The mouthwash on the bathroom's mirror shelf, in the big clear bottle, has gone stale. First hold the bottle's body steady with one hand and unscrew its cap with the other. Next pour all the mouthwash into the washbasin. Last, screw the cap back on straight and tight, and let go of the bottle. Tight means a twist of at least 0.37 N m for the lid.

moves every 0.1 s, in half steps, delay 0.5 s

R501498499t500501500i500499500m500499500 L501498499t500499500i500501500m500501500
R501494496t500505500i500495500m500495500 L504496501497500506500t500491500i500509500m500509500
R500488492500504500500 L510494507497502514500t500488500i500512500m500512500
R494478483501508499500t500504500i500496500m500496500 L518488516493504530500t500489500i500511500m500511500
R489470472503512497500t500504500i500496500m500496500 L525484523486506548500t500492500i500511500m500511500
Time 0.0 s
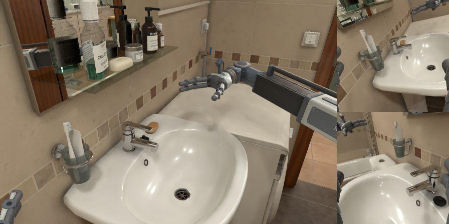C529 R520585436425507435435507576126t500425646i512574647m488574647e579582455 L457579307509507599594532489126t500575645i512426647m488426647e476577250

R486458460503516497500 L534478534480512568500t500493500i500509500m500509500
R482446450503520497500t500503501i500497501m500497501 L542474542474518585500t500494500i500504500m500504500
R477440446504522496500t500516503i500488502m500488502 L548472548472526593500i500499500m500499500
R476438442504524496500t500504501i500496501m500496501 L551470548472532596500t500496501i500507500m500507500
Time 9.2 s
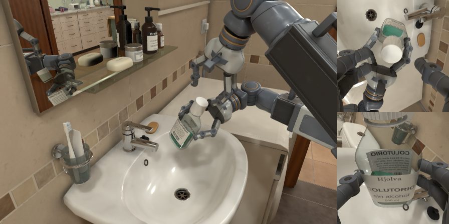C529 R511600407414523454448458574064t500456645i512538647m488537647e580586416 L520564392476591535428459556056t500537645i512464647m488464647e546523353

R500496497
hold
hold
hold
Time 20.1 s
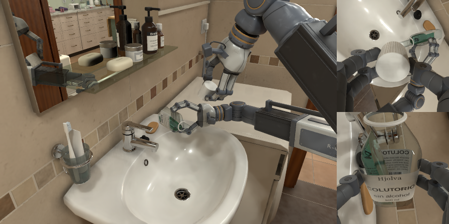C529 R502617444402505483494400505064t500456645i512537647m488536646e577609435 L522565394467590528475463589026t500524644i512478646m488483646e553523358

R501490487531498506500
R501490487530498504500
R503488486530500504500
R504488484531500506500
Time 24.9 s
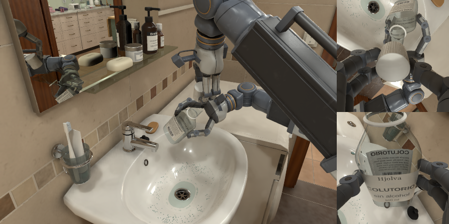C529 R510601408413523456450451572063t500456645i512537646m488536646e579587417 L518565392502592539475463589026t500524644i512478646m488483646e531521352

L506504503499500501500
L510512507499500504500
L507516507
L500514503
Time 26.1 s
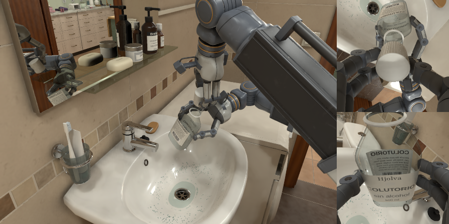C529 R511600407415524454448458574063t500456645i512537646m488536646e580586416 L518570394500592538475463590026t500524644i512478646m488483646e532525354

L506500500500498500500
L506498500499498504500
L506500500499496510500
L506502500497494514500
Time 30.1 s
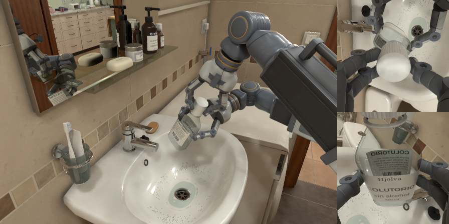C529 R511601407415524454448458574063t500456645i512537646m488536646e580586416 L517579397466590528574544448026t500524644i512478646m488484645e549535361

L503502503465596530500
L503502503465596530500
L503502503465596530500
L504504501467586527500
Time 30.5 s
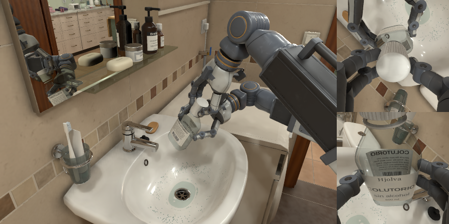C529 R511601407415524454448458574063t500456645i512537646m488536646e580586416 L516579398467590528510533406026t500524644i512478646m488484645e548535361

L503504500473574524500
L503504500479560518500
L503504500483546514500
L503504500486536511500
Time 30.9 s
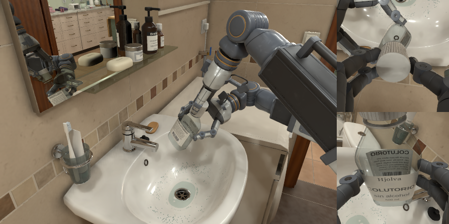C529 R511601407415524454448457574063t500456645i512537646m488536646e580586416 L517579399467590528434499425026t500524644i512478646m488484645e548535362

L503502500489526508500
L501502499493516504500
Ri500477496m500478496
Li500530485m500516494
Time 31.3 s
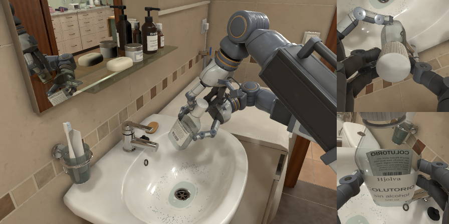C529 R511601407414523454449457575063t500456645i512537646m488536646e580587416 L517579399467590528413482454026t500524644i512478646m488484645e549535362

hold
Lt500477491i500524490m500512496
Lt500492498i500509498m500504499
Lt500501500i500499500m500499500
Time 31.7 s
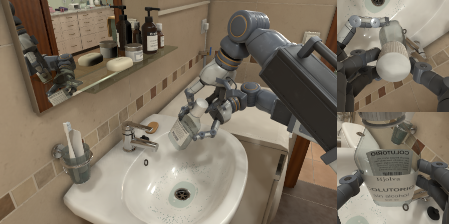C529 R511601407414523455449458575063t500456645i512536646m488535646e580587415 L517579399467590528409477465025t500524645i512478646m488485645e549535362

Lt500502500i500498500m500498500
Lt500502500i500497500m500496500
L501502499t500503500i500496500m500495500
Lt500512500i500488501m500480501
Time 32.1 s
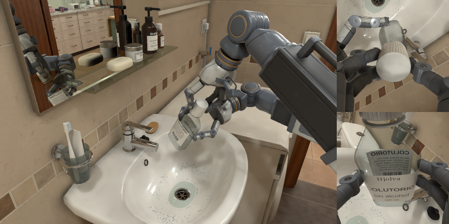C529 R511601407414523455449457575063t500456645i512537646m488536646e580587415 L517579399467590528409477465026t500525645i512478646m488485645e549535362

Lt500521500i500484501m500471501
Lt500515500m500479500
Lt500506500i500492500m500491500
Lt500499500
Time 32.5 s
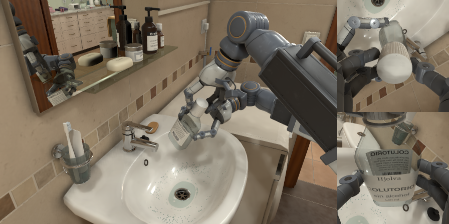C529 R511600406414523454448457574063t500456645i512537647m488536647e580586416 L517579399467590528409477466033t500528645i512475646m488481645e548535362

hold
hold
hold
L501494499
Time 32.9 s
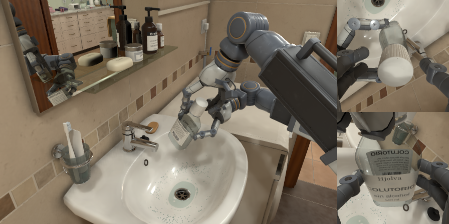C529 R511600407415524454448458574063t500456645i512537647m488536647e580586416 L517580399467590528409477467070t500545645i512460647m488457646e549535362

L506484494
L511470489
L516448473
R500496497 L516434456
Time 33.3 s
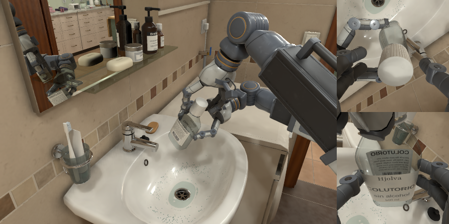C529 R511600407415524454448458574063t500456645i512537647m488536647e580586416 L517579399467590528409477467068t500544645i512459647m488458646e549535362

R499488496499502501500 L499446431
R496476493497506500500 L479470411
R489458486494510497500 L468488400
R482438482492514497500 L463496398
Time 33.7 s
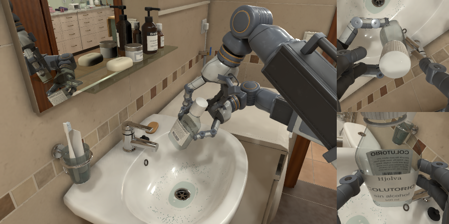C529 R511600407415524454448458574063t500456645i512537647m488536647e580586416 L519571395467590528409477467068t500544645i512458647m488458646e550530360

R476418479489520497500 L462498402
R473402473486522497500 L463500409
R472394472483524497500 L469498421
R469390472483526497500 L477498435
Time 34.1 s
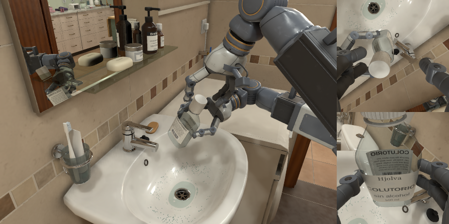C529 R510596405413523457451460577063t500456645i512537647m488536647e580583413 L516566379467590528409477467068t500544645i512458647m488458646e548525345

R467390470483526497500 L484498456
R465390470483526497500 L490498473
R459394473482526496500
R452396477483526494500
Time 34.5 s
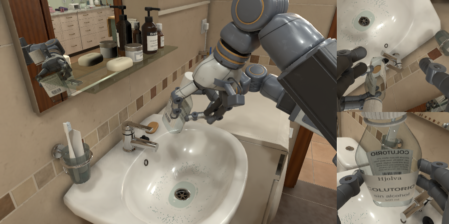C529 R503576401408522469463470588063t500456645i512537647m488536647e578568403 L508566359467590528408477467068t500544645i512458647m488458646e542526328

R438404486483526494500
R422418493484526493500 L501498499
R407444506486524492500
R397468515487520490500
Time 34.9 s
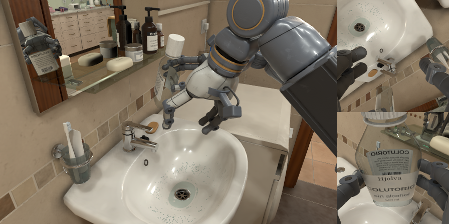C529 R495553395404523485480482596063t500456645i512537647m488536647e573549392 L505566353467590528409477467068t500544645i512458647m488458646e540526323

R395488523490516490500
R402500524493512490500
R424508520496510493500i500475494m500476494
R450510513499506496500
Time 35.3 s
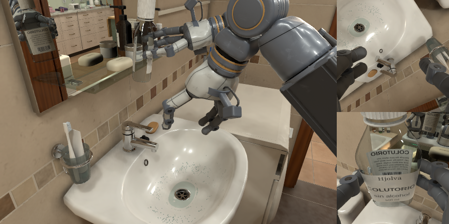C529 R475535395404529502500495600063t500456645i512537647m488536647e556532385 L505566353467590528409477467068t500544645i512458647m488458646e540526323

R475514506499504499500
R489516503
R494516500
R497514500
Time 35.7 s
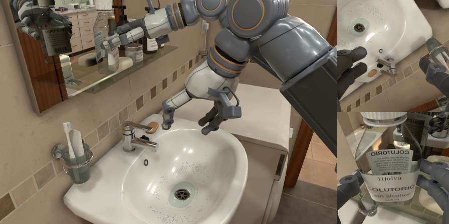C529 R457535399407535508508499600063t500456645i512537647m488536647e535526387 L505566353467590528409477467068t500544645i512458647m488458646e540526323

R501508499
R501502499
R501500499
hold
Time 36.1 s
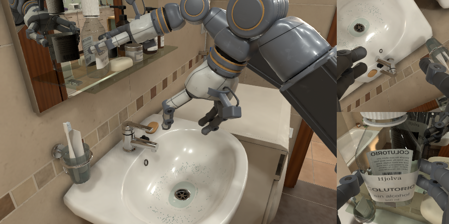C529 R453539400407536509510500600063t500456645i512537647m488536647e531528387 L505566353467590528409477467068t500544645i512458647m488458646e540526323

hold
hold
hold
hold
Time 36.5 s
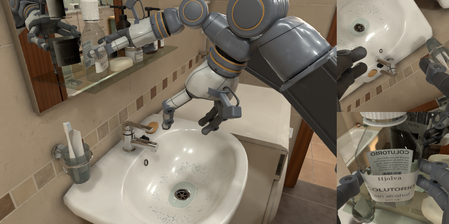C529 R452541400407535509510500600063t500456645i512537647m488536646e531530387 L505566353467590528409477467068t500544645i512458647m488458646e540526323

hold
Rt500516498i500487498m500488498
Rt500499500i500499500m500499500
Rt500499500i500501500m500501500
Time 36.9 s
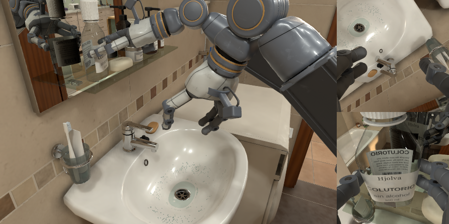C529 R452541400407535509510500600063t500456645i512537647m488536646e531530387 L505566353467590528409477467068t500544645i512458647m488458646e540526323

Rt500498500i500502500m500502500
Rt500498500i500503500m500503500
Rt500494500i500510500m500511500
Rt500484500i500519500m500520500 L503496500
